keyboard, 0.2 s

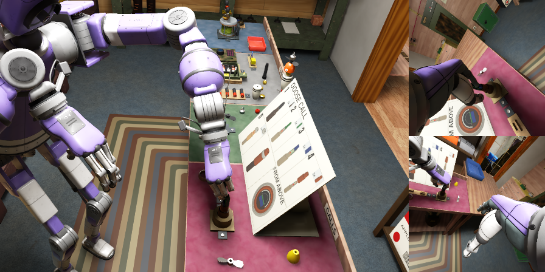R -190 521 463, 0 100 0, 87 0 -49, 96, tips 15 -12 123, 21 106 124, 4 106 125, -13 107 122. L 97 695 555, 34 94 -1, 3 0 100, 11, tips 15 -29 124, 15 -66 125, 6 -43 74, -10 -40 66. Base. Camera 808, 5 67 74, 100 -7 0

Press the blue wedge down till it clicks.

L> d3 f5 x1
